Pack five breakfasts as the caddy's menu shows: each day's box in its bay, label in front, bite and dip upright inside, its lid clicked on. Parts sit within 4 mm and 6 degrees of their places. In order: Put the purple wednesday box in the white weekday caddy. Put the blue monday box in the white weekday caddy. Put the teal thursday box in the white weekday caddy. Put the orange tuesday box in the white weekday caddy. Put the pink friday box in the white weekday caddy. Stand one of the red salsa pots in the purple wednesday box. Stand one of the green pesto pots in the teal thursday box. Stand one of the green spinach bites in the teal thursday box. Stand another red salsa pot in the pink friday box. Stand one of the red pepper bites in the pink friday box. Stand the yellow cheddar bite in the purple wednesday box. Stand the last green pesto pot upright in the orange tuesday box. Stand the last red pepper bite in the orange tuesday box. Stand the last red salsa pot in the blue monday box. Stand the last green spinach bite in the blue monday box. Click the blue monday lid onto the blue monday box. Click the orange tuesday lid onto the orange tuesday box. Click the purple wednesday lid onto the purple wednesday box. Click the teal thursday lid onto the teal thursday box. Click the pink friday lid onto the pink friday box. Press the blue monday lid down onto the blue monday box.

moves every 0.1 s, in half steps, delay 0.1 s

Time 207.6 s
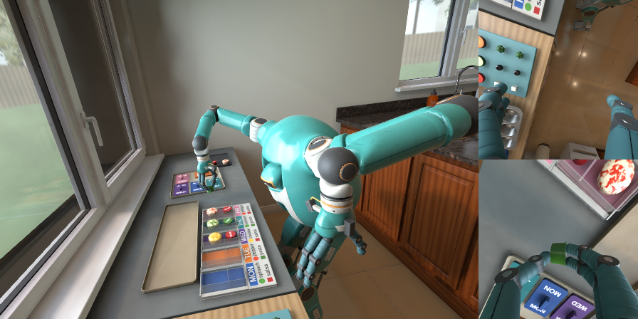C519 R448633520505600505434507425020t500481645i512518646m488518647e461550586 L544604352500600500592499540126t500583641i512418642m488418642e613533372

R498520503
R500512500
hold
hold
R501500498
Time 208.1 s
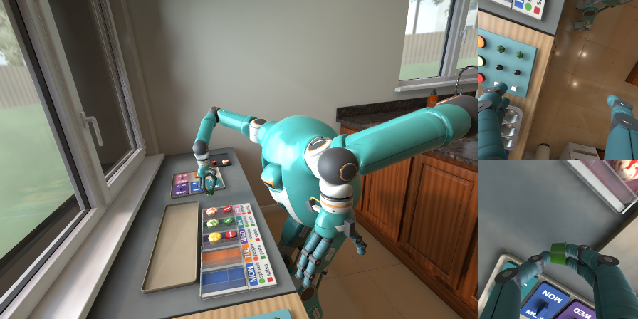C519 R448637521505600505435507424020t500481645i512518646m488518647e461551586 L543604351500600500592500540126t500583641i512418642m488418642e613533372

hold
hold
hold
R500508500
R498518499
R497522501
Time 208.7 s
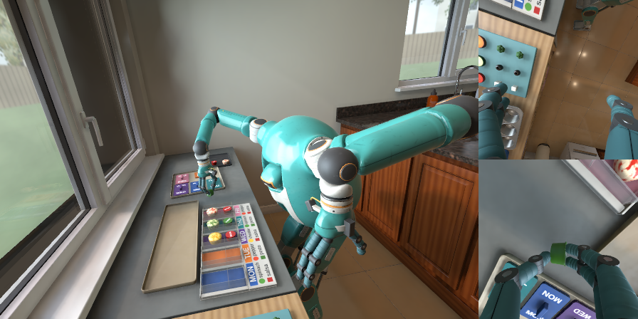C519 R448639521505600505435507424020t500481645i512518646m488518647e460552585 L544604351500600500592500540126t500583641i512418642m488418642e613533372

R499520502
R500516500
R500512500
hold
hold
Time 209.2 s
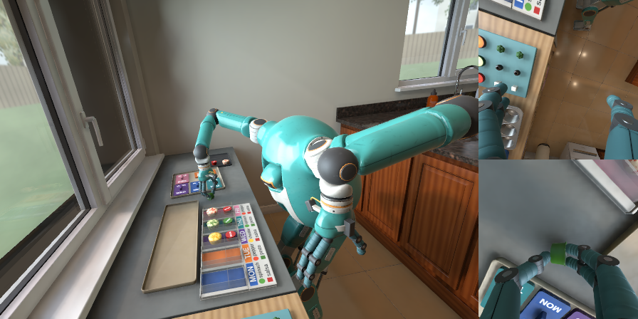C519 R448643521505600505435507424020t500481645i512518646m488518647e459553585 L543604351500600500592500540126t500583641i512418642m488418642e613533372

Rt500503499i500498500m500497499
Rt500501500i500499500m500499500
Rt500499500i500501500m500501500
Rt500498500i500502500m500502500
Rt500497500i500504500m500504500
Rt500496500i500505500m500505500
Rt500489500i500511500m500512500
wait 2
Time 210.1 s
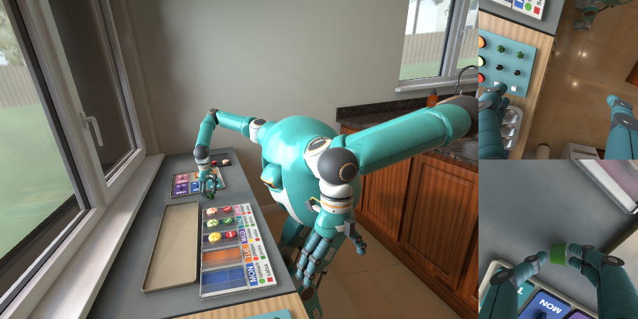C519 R448643521505600505435507424041t500470646i512528647m488528647e459553585 L543604351500600500592500540126t500583641i512418642m488418642e613533372

hold
hold
Ri500501500
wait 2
R504498505
R510496511
R509496512
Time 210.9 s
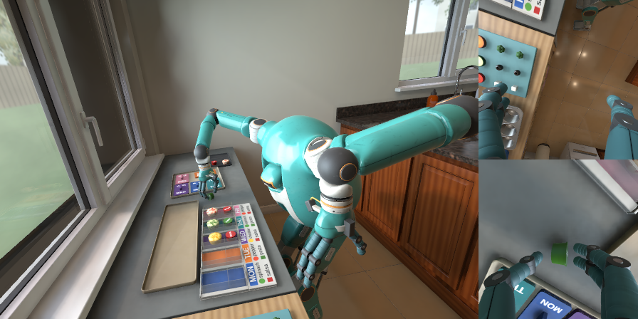C519 R449643522505600505435507424047t500468646i512531647m488531647e460553586 L543604351500600500592500540126t500583641i512418642m488418642e613533372

R508498510
R507496509
R507494509
R508492510
R510492511
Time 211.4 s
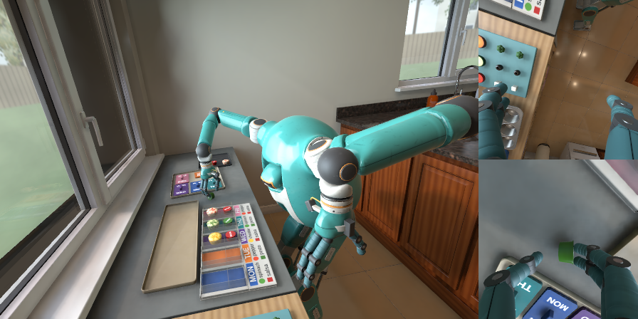C519 R451641525505600505435507424047t500468646i512531647m488531647e463552588 L543604351500600500592500540126t500583641i512418642m488418642e613533372

R510494511
R509496512
R509498512503500499500
R509498512
R510498511
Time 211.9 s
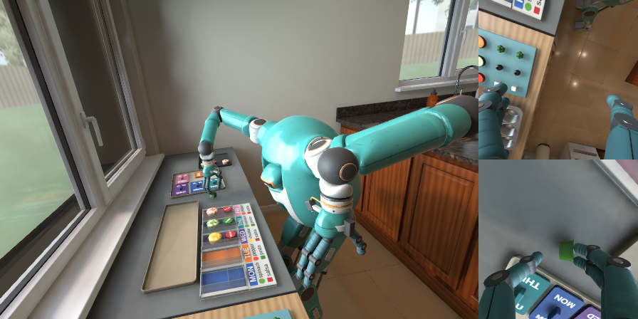C519 R453640528505600506435508424047t500468646i512531647m488531647e466551591 L543604351500600500592500540126t500583641i512418642m488418642e613533372

R508498510
R506490506
R499478502497500501500
R486472492491500507500
R476476486487500511500
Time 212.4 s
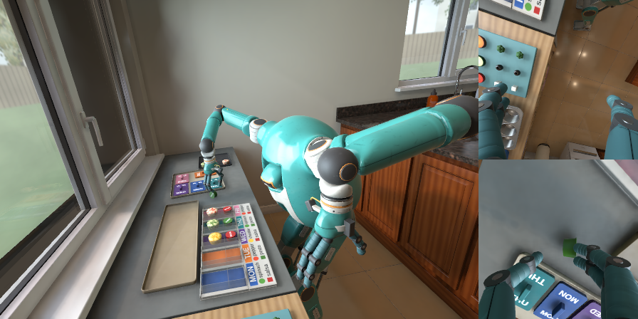C519 R453636528503600503435504424047t500468646i512531647m488531647e470550594 L543604351500600500592500540126t500583641i512418642m488418642e613533372

R481482489490500508500
R491488495
R498494499499500502500
hold
hold
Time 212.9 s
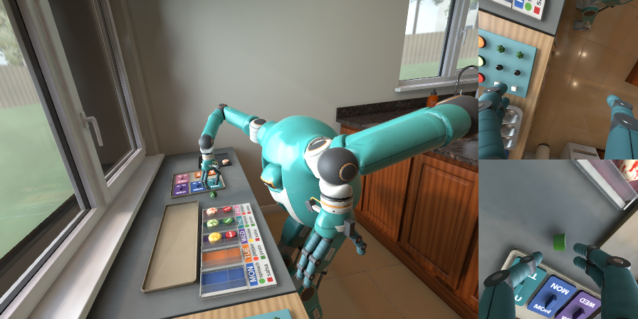C519 R451633527498600499435498424047t500468646i512531647m488531647e472549595 L543604351500600500592500540126t500583641i512418642m488418642e613533372

hold
hold
R501510498505500496500t500505500i500495500m500495500
R501522494507500492500
R501528491510502492500t500505500i500495500m500495500
R500528493509502493500t500502500i500499500m500498500
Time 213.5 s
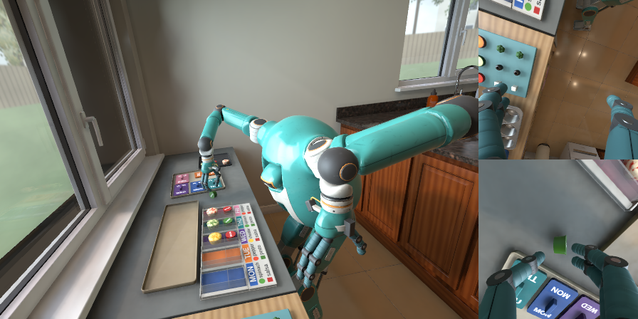C519 R451637526503600503434504425038t500472646i512527647m488527647e466551591 L543604351500600500592500540126t500583641i512418642m488418642e613533372

R500524496505500496500t500505499i500496499m500496499
R501518498t500502500i500499500m500498500
R500516500t500504499i500496499m500496499
R500516500t500499500i500499500m500500501
R500512500
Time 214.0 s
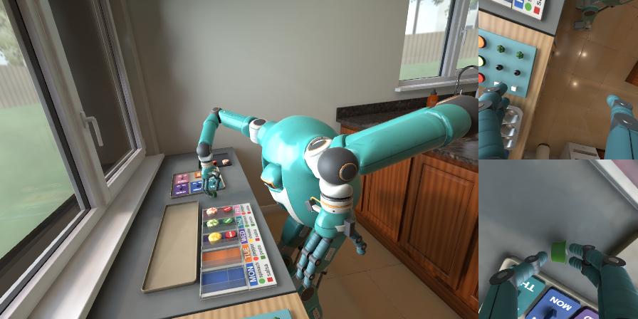C519 R451643525505600505435507425031t500476645i512524646m488523646e463553589 L543604352500600500592500540126t500583641i512418642m488418642e613533372

Ri500501501
hold
Rm500500499
Rt500503500i500496500m500494499
Rt500504501i500494500
Rm500495500
Rt500504500i500495500m500495500
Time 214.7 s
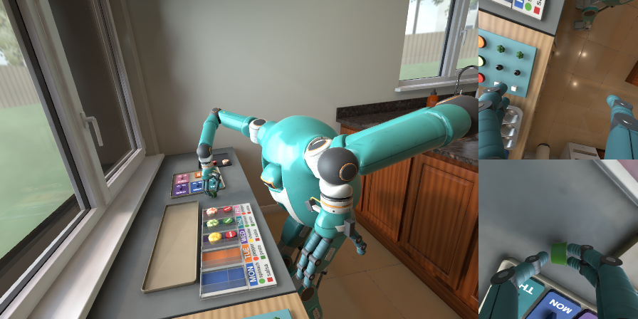C519 R451643525505600505435507425026t500477646i512520647m488520646e463553589 L543604351500600500592500540126t500583641i512418642m488418642e613533372

Rt500505500i500496500
Rt500504499i500497499
Rt500505498i500496498m500498499
Rt500505498i500495499m500496499
hold
